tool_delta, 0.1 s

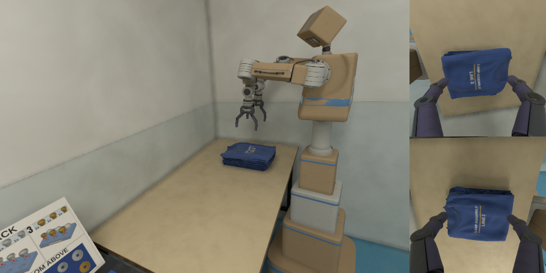R 345 393 1518, -7 99 10, 87 11 -48, 111, tips 0 -64 146, 0 64 146. L 236 393 1318, -7 99 12, -87 -12 48, 111, tips 0 64 146, 0 -64 147. Base. Camera 692, -3 31 95, 100 9 0

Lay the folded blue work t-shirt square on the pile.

R501494498499500500501t500499500i500500500 L501506498501500500499i500500500 B500500500
